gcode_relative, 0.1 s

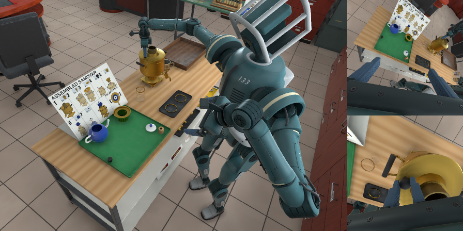R 334 -686 268, -1 1 -100, -27 -96 0, 24. L 373 171 533, 28 -69 -66, -69 -62 36, 110. Base. Camera 648 611 1056, -28 -64 -72, -94 33 7

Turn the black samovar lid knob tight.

T1 G91 G1 X0.0 Y0.0 Z0.0 A-0.2 B-0.1 C-11.4 S12.7
